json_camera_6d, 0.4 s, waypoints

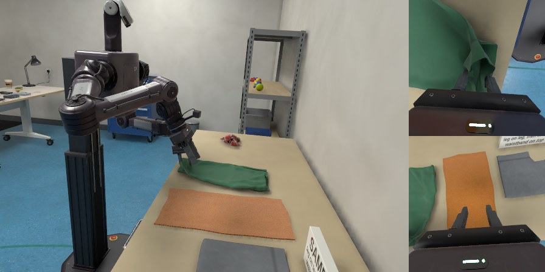R -33 81 1029, 46 87 18, -16 28 -95, 42. L -98 154 1507, 14 95 27, -98 9 17, 38. Base. Camera 1417, 6 -95 -29
{"right": {"position": [-0.033, 0.081, 1.029], "rotation": [0.874, -0.408, -0.265, -0.157, 0.281, -0.947], "gripper": 0.042}, "left": {"position": [-0.098, 0.154, 1.507], "rotation": [-0.136, 0.286, -0.949, -0.981, 0.092, 0.168], "gripper": 0.038}, "base": [0.000, 0.000, 0.000]}

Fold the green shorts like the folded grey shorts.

{"right": {"position": [-0.033, 0.081, 1.029], "rotation": [0.874, -0.408, -0.265, -0.157, 0.280, -0.947], "gripper": 0.042}, "left": {"position": [-0.098, 0.158, 1.508], "rotation": [-0.136, 0.286, -0.949, -0.982, 0.091, 0.168], "gripper": 0.033}, "base": [0.000, 0.000, 0.000]}
